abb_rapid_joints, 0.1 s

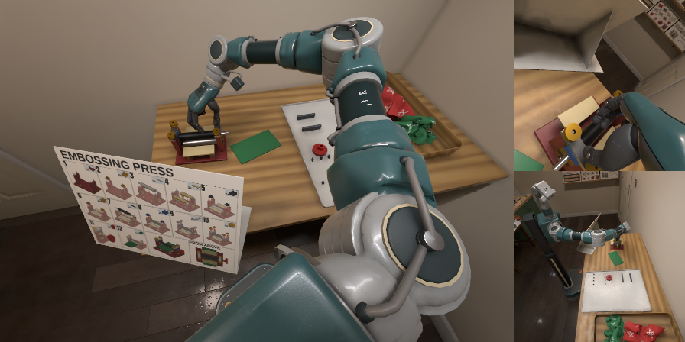R joints 97 47 -112 74 136 -61 -75, 589 -191 919, -1 1 -100, 8 100 0, 37, tips 18 21 124, 24 73 126, 6 73 126, -10 40 66, -22 39 59. Torso joints 672. Base. Head -36 58. Camera 109 -45 1379, 43 -31 -85, -59 -80 0
MoveAbsJ [96.6,47.4,-111.6,73.5,136.5,-61.4,-75.3], vmax, fine, tool0;
g_MoveTo 37.0;
Set_thumb [18.5,21.1,124.0];
Set_index [23.9,72.9,125.7];
Set_middle [6.4,73.3,125.6];
Set_ring [-9.8,40.2,65.7];
Set_little [-21.5,38.8,59.4];
Set_torso [672.3];
Set_base [0.0,0.0,0.0];
Set_head [-36.4,57.8];

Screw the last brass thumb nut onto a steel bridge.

MoveAbsJ [96.4,46.9,-111.3,72.6,136.6,-61.7,-75.7], vmax, fine, tool0;
g_MoveTo 35.6;
Set_thumb [11.9,22.5,124.1];
Set_index [23.9,72.9,125.6];
Set_middle [6.3,73.4,125.5];
Set_little [-21.3,38.8,59.4];
Set_base [0.0,-0.1,0.0];
